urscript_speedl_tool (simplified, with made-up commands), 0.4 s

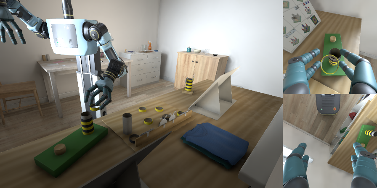R -598 53 713, 0 100 0, 95 0 -32, 112, tips 19 -66 131, 19 66 131, -19 66 131, -19 -66 131. L -204 303 600, -36 62 -70, -89 0 46, 48, tips 19 32 131, 19 -32 131, -19 -32 131, -19 32 131. Base. Camera 478, 1 39 92, 100 -3 0

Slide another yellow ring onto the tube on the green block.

right: speedl(in_tool([-0.001, 0.000, 0.000, 0.00, 0.00, 0.00]), a=5)
right: rq_move(0)
right: set_thumb([0.000, 0.000, 0.000])
right: set_index([0.000, 0.000, 0.000])
right: set_middle([0.000, 0.000, 0.000])
right: set_ring([0.000, 0.000, 0.000])
left: speedl(in_tool([0.023, 0.028, 0.064, -0.06, 0.00, 0.05]), a=5)
left: rq_move(146)
left: set_thumb([0.000, 0.000, 0.000])
left: set_index([0.000, 0.000, 0.000])
left: set_middle([0.000, 0.000, 0.000])
left: set_ring([0.000, 0.000, 0.000])
set_base([0.000, 0.000, 0.000])
